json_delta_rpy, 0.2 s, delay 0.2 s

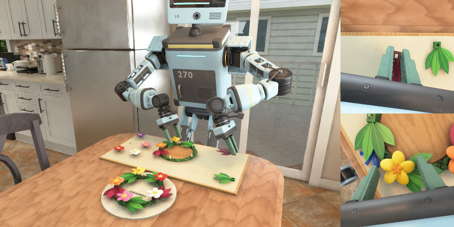R 406 18 784, 11 43 -90, 96 -28 -2, 64. L 491 338 819, 9 47 -88, 98 -21 -1, 14. Base. Camera 1418 502 1264, -85 -43 -29, -45 90 -1

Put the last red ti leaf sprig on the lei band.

{"right": {"position": {"x": 1.8, "y": -1.8, "z": 18.7}, "rotation": {"roll": 0.0, "pitch": -0.1, "yaw": -0.5}}, "left": {"position": {"x": -0.4, "y": -21.5, "z": -0.2}, "rotation": {"roll": 0.1, "pitch": 0.0, "yaw": -12.4}, "grip": 0.11}}
